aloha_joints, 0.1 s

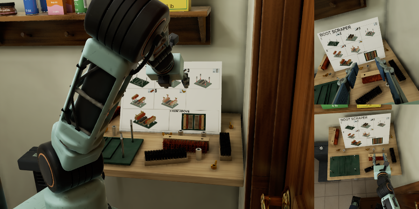R joints -72 -37 -62 137 -79 16 -133, 512 22 1100, 79 26 -55, 33 -94 4, 53. Torso joints 292. Base. Camera -380 -496 1414, 78 52 -35, 54 -84 -5
[-1.254, -0.654, -1.075, 2.388, -1.371, 0.285, -2.324, 0.38, 0.292, 0.000, 0.000, 0.000]

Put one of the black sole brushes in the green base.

[-1.189, -0.550, -1.068, 2.355, -1.356, 0.192, -2.313, 0.38, 0.292, 0.000, 0.000, 0.000]
